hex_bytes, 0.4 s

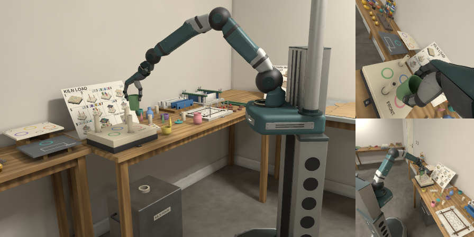R -232 293 1534, 0 100 0, -94 0 33, 47, tips 15 14 124, 21 76 125, 4 76 125. Base. Camera 1326, -1 25 97, 100 3 0

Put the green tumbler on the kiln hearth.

B22AF98F27FA80B6DDAB5800800800800800800800800800800800800
